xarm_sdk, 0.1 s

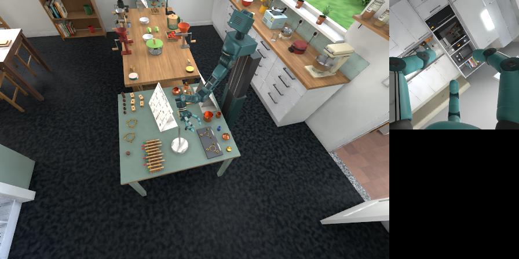R 493 342 431, -28 94 -18, -45 3 89, 68, tips 0 -42 152, 37 21 152, -37 21 152. Base. Camera 816 929 1443, -26 -47 -84, -92 39 6
arm.set_servo_cartesian([493.4, 341.9, 430.8, 101.1, 24.3, -158.7])
arm.set_gripper_position(388)
arm.move_thumb(0.0, -41.7, 152.1)
arm.move_index(36.6, 21.1, 152.2)
arm.move_middle(-36.6, 21.1, 152.2)
base.move(0.0, 0.0, 0.0)

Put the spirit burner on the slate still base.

arm.set_servo_cartesian([471.0, 362.0, 411.6, 106.8, 29.4, -149.3])
arm.set_gripper_position(391)
arm.move_thumb(0.0, -41.9, 152.1)
arm.move_index(37.0, 21.2, 152.2)
arm.move_middle(-37.0, 21.2, 152.2)
